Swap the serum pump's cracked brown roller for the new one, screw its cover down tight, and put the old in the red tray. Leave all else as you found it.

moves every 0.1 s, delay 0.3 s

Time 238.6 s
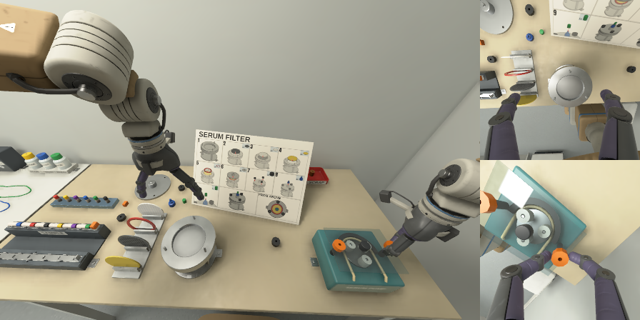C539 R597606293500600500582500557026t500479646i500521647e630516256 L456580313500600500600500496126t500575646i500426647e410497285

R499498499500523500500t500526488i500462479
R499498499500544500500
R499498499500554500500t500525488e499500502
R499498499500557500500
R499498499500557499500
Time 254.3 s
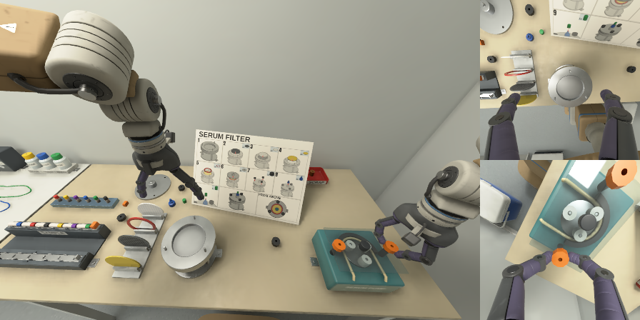C539 R597607293500600500456500590020t500482645i500518645e632521257 L456580313500600500600500496126t500575646i500426647e410497285

R500497500500512500500
R499497500500510500500
R499499499500498500500
hold
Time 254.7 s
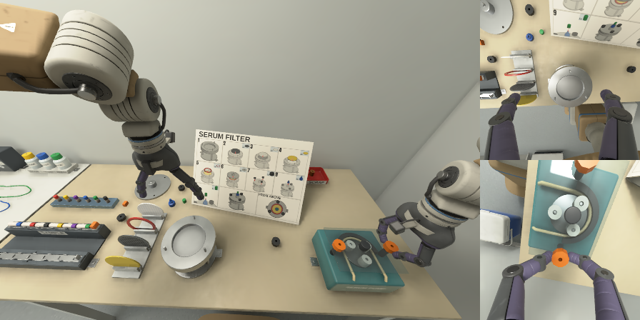C539 R597607293500600500486500599020t500482645i500518645e632520257 L456580313500600500600500496126t500575646i500426647e410497285

hold
hold
hold
Rt500527486i500461477
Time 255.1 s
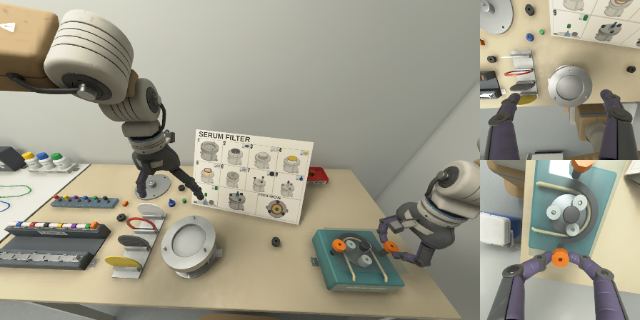C539 R597607293500600500487500599020t500482645i500519645e632521257 L456580313500600500600500496126t500575646i500426647e410497285

R499497499t500510497i500485495
R499492499t500499500i500501500
R499484498t500497500i500503500
R499472496t500496499i500504499e499486493
R498463493t500482500i500517500e498477488
R498461485t500478501i500521501e497473482
